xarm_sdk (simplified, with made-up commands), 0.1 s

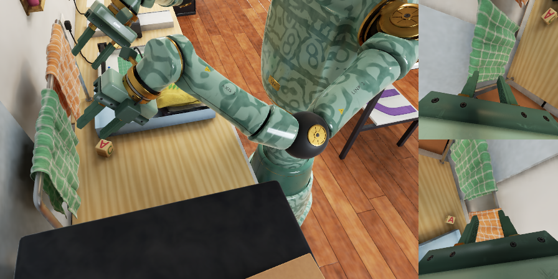R 656 -83 358, 80 19 -57, 59 -14 79, 44. L 683 143 349, 76 -14 -63, -62 11 -78, 41. Base. Camera 649 605 795, -27 -58 -76, -91 41 1
right.set_servo_cartesian([655.5, -82.6, 357.9, 125.4, -12.9, 94.2])
right.set_gripper_position(339)
left.set_servo_cartesian([682.8, 143.2, 348.7, -129.1, -0.4, -100.4])
left.set_gripper_position(316)
base.move(0.0, 0.0, 0.0)

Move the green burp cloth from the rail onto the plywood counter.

right.set_servo_cartesian([686.9, -48.3, 351.2, 122.7, -13.6, 98.3])
left.set_servo_cartesian([716.2, 160.2, 350.9, -125.9, 0.6, -99.1])
base.move(0.1, 0.1, 0.0)
